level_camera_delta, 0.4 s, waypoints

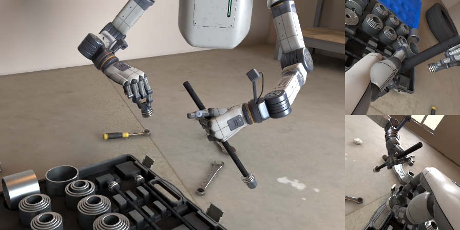R -70 353 943, 35 93 -6, 74 -32 -58, 8, tips 16 33 124, 15 66 125, 7 45 63, -10 43 56, -22 41 51. L 84 378 905, -67 25 70, 60 -38 71, 0, tips 64 -96 79, 22 -42 57, 5 -43 52, -12 -42 49, -29 -44 59. Camera 643, 2 38 93, 100 -4 0

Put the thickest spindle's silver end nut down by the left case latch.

R468583529508518523492t502519494i503482494m500499500r500500500l500500500 L500500500499500498500t500500501i500498500m500498501r500499499l500499499
